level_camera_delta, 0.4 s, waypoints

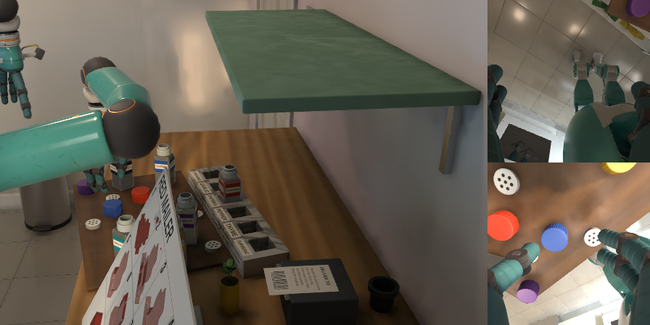R -292 507 1083, 0 100 -1, -37 -1 -93, 60, tips 0 -39 146, 12 37 146, -12 38 146. L -554 398 1279, 0 100 0, 60 0 -80, 126, tips 0 75 145, 12 -74 147, -12 -74 147. Base. Camera 617, 0 40 92, 100 0 0

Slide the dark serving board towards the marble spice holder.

R424511492500449501559t500471500i500530500m500530500 L500500500 B500500500
